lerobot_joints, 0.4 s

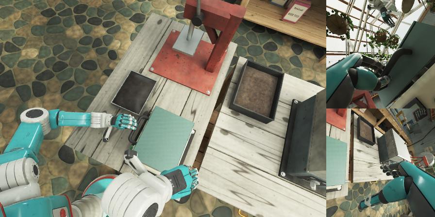R joints 132 -1 -83 43 -95 95 -136, 415 11 351, 0 0 -100, 100 0 0, 63, tips 10 -8 81, 14 69 82, 3 70 83, -8 70 80, -19 69 68. L joints -3 62 -13 102 35 42 21, 367 211 125, 83 -52 -20, -14 14 -98, 9, tips 10 -21 82, 14 -39 84, 2 -40 83, -9 -39 81, -19 -33 72. Torso joints 354. Camera 371 15 762, 17 34 -93, 93 -35 5
{"right_j1.pos": 132.3, "right_j2.pos": -1.2, "right_j3.pos": -82.6, "right_j4.pos": 42.7, "right_j5.pos": -95.3, "right_j6.pos": 95.2, "right_j7.pos": -136.4, "right_grip.pos": 100, "right_thumb_x.pos": 9.8, "right_thumb_y.pos": -7.6, "right_thumb_z.pos": 81.3, "right_index_x.pos": 13.9, "right_index_y.pos": 69.4, "right_index_z.pos": 82.1, "right_middle_x.pos": 2.6, "right_middle_y.pos": 69.8, "right_middle_z.pos": 82.7, "right_ring_x.pos": -8.3, "right_ring_y.pos": 70.1, "right_ring_z.pos": 80.3, "right_little_x.pos": -18.6, "right_little_y.pos": 68.6, "right_little_z.pos": 67.6, "left_j1.pos": -3.2, "left_j2.pos": 61.7, "left_j3.pos": -13.2, "left_j4.pos": 102.2, "left_j5.pos": 34.7, "left_j6.pos": 42.1, "left_j7.pos": 21.2, "left_grip.pos": 13, "left_thumb_x.pos": 9.7, "left_thumb_y.pos": -21.0, "left_thumb_z.pos": 82.1, "left_index_x.pos": 14.4, "left_index_y.pos": -39.2, "left_index_z.pos": 83.5, "left_middle_x.pos": 2.4, "left_middle_y.pos": -39.7, "left_middle_z.pos": 83.5, "left_ring_x.pos": -8.7, "left_ring_y.pos": -38.9, "left_ring_z.pos": 80.7, "left_little_x.pos": -18.6, "left_little_y.pos": -33.4, "left_little_z.pos": 71.9, "t1.pos": 353.7}

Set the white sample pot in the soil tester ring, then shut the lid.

{"right_j1.pos": 132.1, "right_j2.pos": -1.4, "right_j3.pos": -82.7, "right_j4.pos": 41.9, "right_j5.pos": -95.3, "right_j6.pos": 95.1, "right_j7.pos": -136.9, "right_grip.pos": 100, "right_thumb_x.pos": 9.8, "right_thumb_y.pos": -7.6, "right_thumb_z.pos": 81.3, "right_index_x.pos": 13.9, "right_index_y.pos": 69.4, "right_index_z.pos": 82.1, "right_middle_x.pos": 2.6, "right_middle_y.pos": 69.8, "right_middle_z.pos": 82.7, "right_ring_x.pos": -8.3, "right_ring_y.pos": 70.0, "right_ring_z.pos": 80.3, "right_little_x.pos": -18.6, "right_little_y.pos": 68.6, "right_little_z.pos": 67.6, "left_j1.pos": -2.9, "left_j2.pos": 61.5, "left_j3.pos": -13.9, "left_j4.pos": 101.5, "left_j5.pos": 34.3, "left_j6.pos": 42.2, "left_j7.pos": 21.5, "left_grip.pos": 10, "left_thumb_x.pos": 9.5, "left_thumb_y.pos": -23.2, "left_thumb_z.pos": 81.5, "left_index_x.pos": 14.7, "left_index_y.pos": -41.9, "left_index_z.pos": 83.8, "left_middle_x.pos": 2.2, "left_middle_y.pos": -42.3, "left_middle_z.pos": 84.3, "left_ring_x.pos": -9.0, "left_ring_y.pos": -41.3, "left_ring_z.pos": 81.4, "left_little_x.pos": -18.5, "left_little_y.pos": -33.9, "left_little_z.pos": 71.9, "t1.pos": 353.5}
